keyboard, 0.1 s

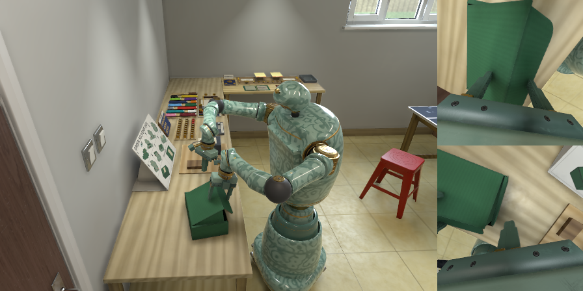R -72 818 1177, -13 99 -6, -71 -5 71, 0. L -1 863 1017, -22 97 -5, 95 23 22, 75. Base. Camera 990, 0 50 86, 100 0 0

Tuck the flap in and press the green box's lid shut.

R> a3 f3 s2 k1 q4 L> a1 r2 w1 l1 x1
